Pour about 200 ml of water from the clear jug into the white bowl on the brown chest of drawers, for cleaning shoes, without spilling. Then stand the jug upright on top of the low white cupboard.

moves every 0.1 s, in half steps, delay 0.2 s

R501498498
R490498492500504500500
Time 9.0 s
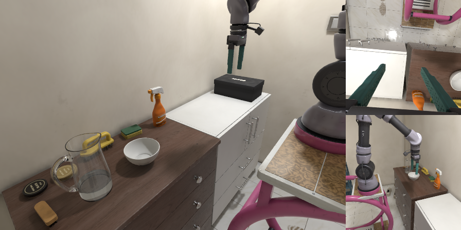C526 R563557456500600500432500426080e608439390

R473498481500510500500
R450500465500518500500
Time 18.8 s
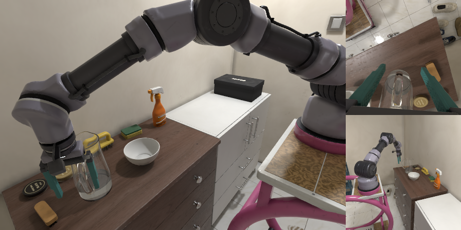C526 R431604339496599512405500470080e520503355

R512504503525502508500
R507502505514500503500e505506483
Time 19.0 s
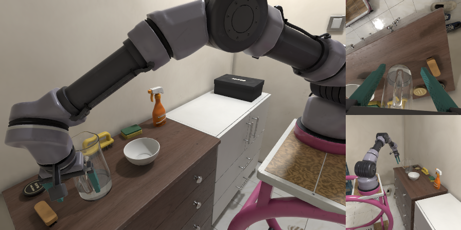C526 R432605338491595530404500470080e523504344

hold
hold
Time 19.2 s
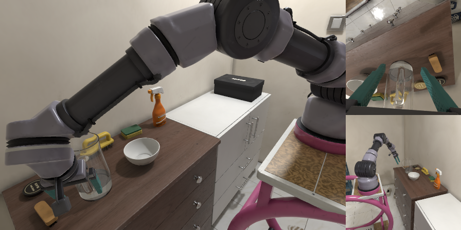C526 R433606338488591539404500471080e524505339

hold
hold
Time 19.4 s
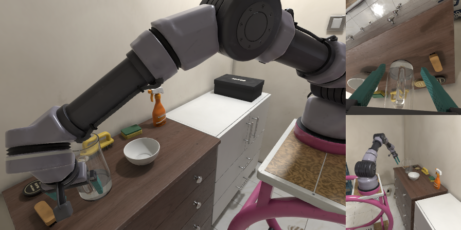C526 R433606339488590541404500471080e524505339

R504498501
hold
hold
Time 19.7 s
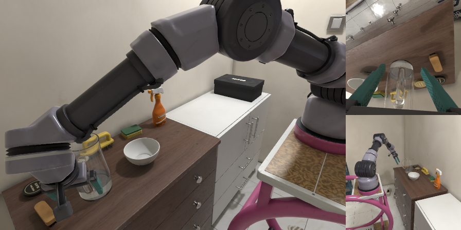C526 R433606338488590541404500470080e524505338

hold
R498510516507500503500
R493522534515500506500
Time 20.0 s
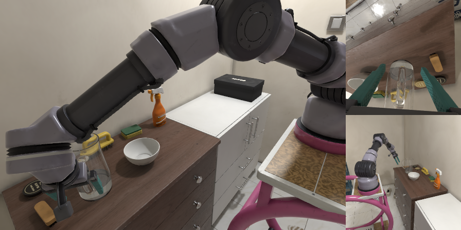C526 R433607338488590541404501471080e524505338

R486538555521500506500
R480542570525500508500
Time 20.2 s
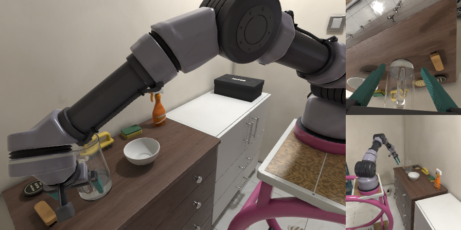C526 R433609341487589544404500471080e524506338

R483542569523500507500
R486530557517500507500
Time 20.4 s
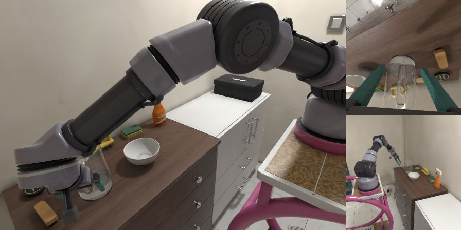C526 R431613347485584552404501471080e523510336

R489522543511500504500
R494514532507500503500
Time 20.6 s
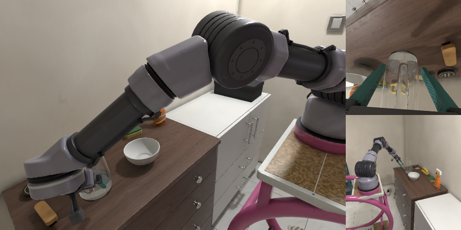C526 R429618354483580558404501471080e521515335

R498506516
hold
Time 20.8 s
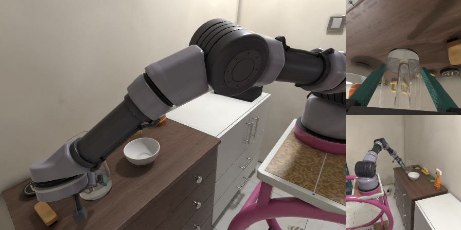C526 R427620358482577561404500471080e520519335

hold
hold
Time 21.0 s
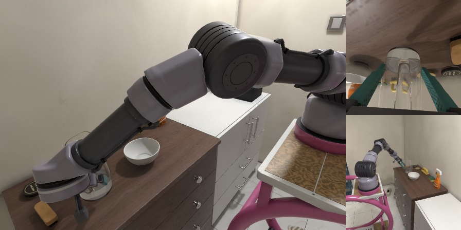C526 R427621360481577561404500471080e520520336

hold
R503496499
R501496498
R501496498
hold
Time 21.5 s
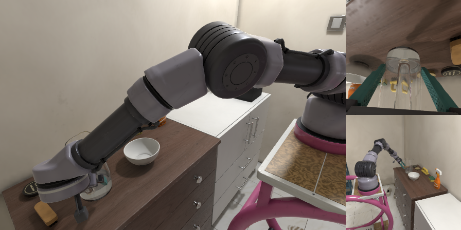C526 R427621360481577561404500471080e520520336

hold
R503496499500500500460
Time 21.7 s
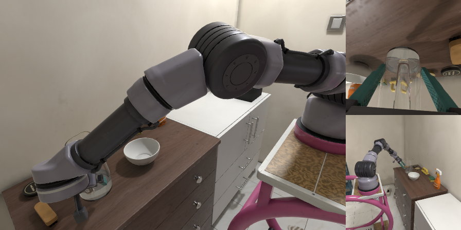C526 R427620360481577561404500471080e520520336

R503496499500500500460
R502498501500500500460
R504498501
hold
R503496499500500500460
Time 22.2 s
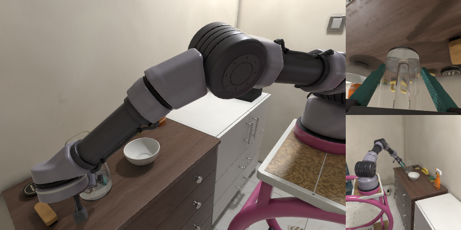C526 R427620359481577561404500471080e520520336

R500496500500500500460
hold
